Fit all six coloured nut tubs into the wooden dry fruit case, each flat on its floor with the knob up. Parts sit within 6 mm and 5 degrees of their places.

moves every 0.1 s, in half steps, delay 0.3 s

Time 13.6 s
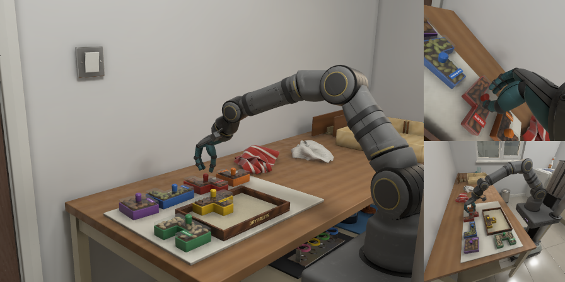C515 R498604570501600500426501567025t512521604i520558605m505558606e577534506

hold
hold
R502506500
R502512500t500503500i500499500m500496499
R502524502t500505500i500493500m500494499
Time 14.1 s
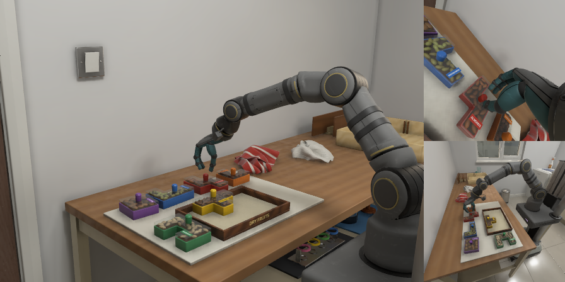C515 R498604571501600500425500566025t512521604i520558605m505558606e578535508

R500534502t500505500i500491500m500495500
R500534502t500505500i500496500m500496500
R500528500t500504500i500496500m500496500
R502518500t500504500i500501500m500496500
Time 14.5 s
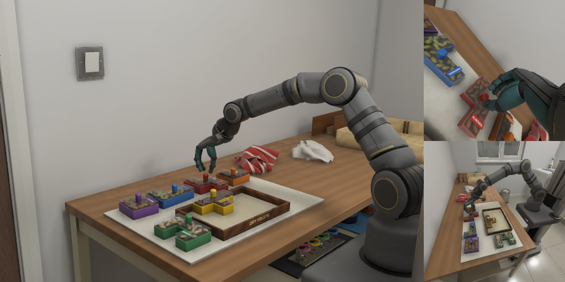C515 R498606571500600500425500566018t513524604i520554605m505554605e578535508

Rt501504499i500498500m500499500
R500504500t502512496i499494498m499495498
Rt502519492i498490496m499492495
Rt502517493
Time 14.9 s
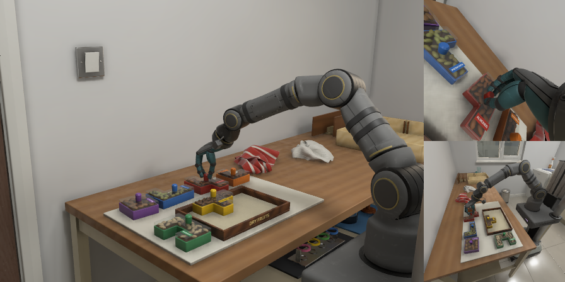C515 R498610571501600500425500566012t512527605i520551605m506551605e577537509

Rt502518493i498488496m500492496
Rt502518493
Rt502519493i498487496m500492497
Rt502520492
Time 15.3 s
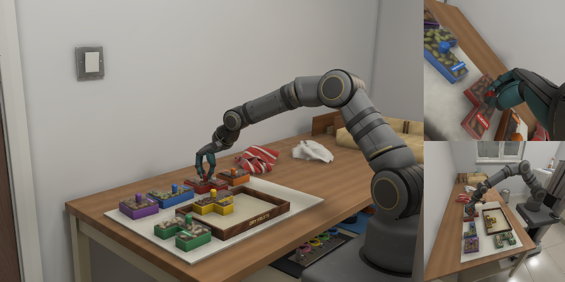C515 R498610571501600500425500566008t513530604i520551605m505549604e577537509

Rt502519492
R502494500t502518493i498489496m500493497
R502484498t502516494
R501458484t502515494i498490496m500494497
